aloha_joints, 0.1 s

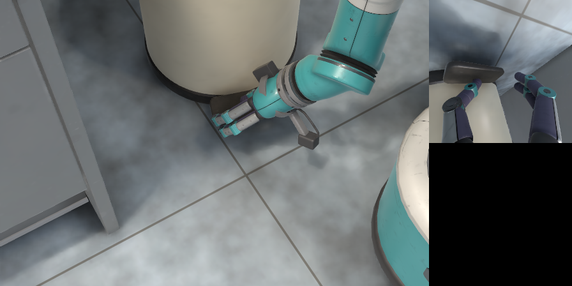R joints 69 100 77 -14 -43 -52, 278 -422 60, 44 -47 -76, 88 39 27, 52, tips 0 -38 123, 10 29 123, -10 29 123. Torso joints 63. Camera 566 61 948, -23 -44 -87, -87 50 -2
[1.213, 1.740, 1.336, -0.241, -0.744, -0.902, 0.49, 0.000, -0.038, 0.123, 0.010, 0.029, 0.123, -0.010, 0.029, 0.123, 0.063]

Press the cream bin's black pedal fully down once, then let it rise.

[1.206, 1.686, 1.404, -0.225, -0.749, -0.911, 0.73, 0.000, -0.053, 0.121, 0.010, 0.047, 0.123, -0.010, 0.047, 0.123, 0.063]
